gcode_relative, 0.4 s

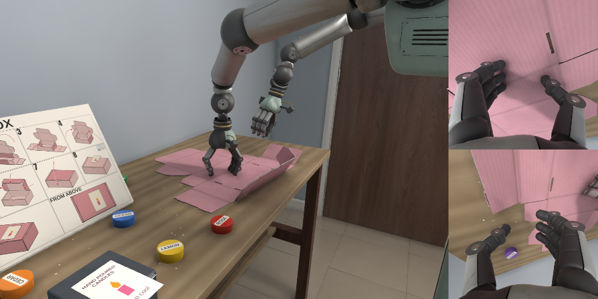R 601 -206 102, 15 26 -95, -4 97 26, 43, tips 0 -31 145, 23 30 146, 0 30 147, -23 30 147. L 591 62 20, 0 -1 -100, 50 87 -1, 60, tips 0 40 144, 23 -38 146, 0 -38 146, -23 -38 146. Base. Camera -55 866 423, 59 -75 -30, -78 -63 2

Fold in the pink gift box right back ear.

T1 G91 G1 X17.0 Y21.3 Z-23.0 A16.3 B-0.8 C2.5 S43.4
T2 G91 G1 X0.3 Y0.4 Z-0.2 A0.0 B0.0 C0.0 S66.9
T2 M100 (thumb) 0.0 0.1 1.1
